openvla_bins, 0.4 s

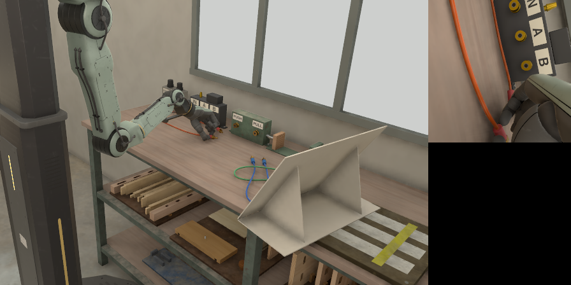R -10 -20 1758, 52 84 17, 37 -40 84, 8, tips 22 37 128, 24 75 130, 8 53 90, -14 48 80. Base. Camera 694, 5 -91 -40

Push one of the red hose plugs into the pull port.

128 130 128 128 128 128 3 128 129 128 128 124 128 128 128 128 128 128 128 128 128 128
